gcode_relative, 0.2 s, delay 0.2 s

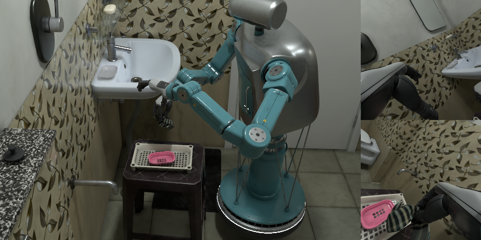R 523 -67 743, 20 7 -98, 92 34 21, 0, tips 13 35 125, 21 49 125, 3 49 126. L 575 125 988, 25 -51 -82, -70 49 -52, 91, tips 15 6 124, 21 -100 126, 4 -100 126. Base. Camera 706 1509 1849, -14 -81 -58, -99 17 1

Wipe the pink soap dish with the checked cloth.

T1 G91 G1 X3.7 Y19.3 Z-29.6 A0.0 B0.0 C-1.9 S0.3
T2 G91 G1 X0.0 Y0.0 Z0.0 A0.0 B0.0 C0.0 S90.5
